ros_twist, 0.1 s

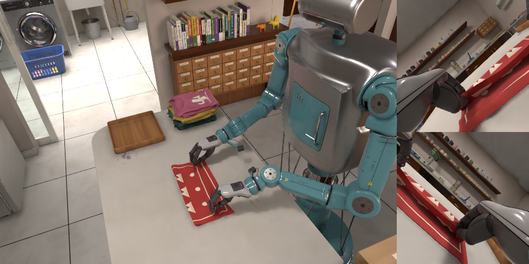R 511 -161 24, 57 5 -82, 82 4 57, 0, tips 15 45 122, 22 56 125, 4 52 124. L 526 82 25, 56 -5 -83, -83 5 -56, 0, tips 15 -45 122, 19 -57 125, 4 -55 124. Base. Camera 760 735 899, -23 -76 -61, -94 34 -7

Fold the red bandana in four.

right_twist: {linear: {x: -0.007, y: 0.003, z: -0.002}, angular: {x: 0.00, y: 0.22, z: 0.04}}
right_gripper: {position: 0.000}
right_thumb: {thumb_x: -0.013, thumb_y: -0.069, thumb_z: 0.041}
right_index: {index_x: 0.002, index_y: 0.052, index_z: 0.030}
right_middle: {middle_x: -0.005, middle_y: 0.030, middle_z: 0.009}
left_twist: {linear: {x: -0.005, y: 0.004, z: -0.001}, angular: {x: -0.01, y: 0.16, z: 0.00}}
left_gripper: {position: 0.000}
left_thumb: {thumb_x: -0.012, thumb_y: 0.080, thumb_z: 0.046}
left_index: {index_x: 0.006, index_y: -0.051, index_z: 0.022}
left_middle: {middle_x: -0.004, middle_y: -0.016, middle_z: 0.007}
cmd_vel: {linear: {x: 0.000, y: 0.000}, angular: {z: 0.00}}
